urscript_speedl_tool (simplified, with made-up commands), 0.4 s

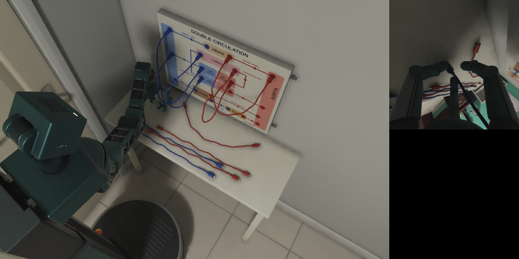R -166 1216 835, 54 81 -21, 75 -58 -31, 32, tips 0 -24 152, 21 12 152, -21 12 152. Base. Camera 1262, -2 87 50, 100 2 0

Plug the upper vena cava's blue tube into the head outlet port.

speedl(in_tool([-0.002, 0.003, 0.003, 0.00, 0.00, 0.00]), a=5)
rq_move(232)
set_thumb([0.000, 0.022, 0.000])
set_index([-0.019, -0.009, 0.001])
set_middle([0.018, -0.010, 0.000])
set_base([0.000, 0.000, 0.000])
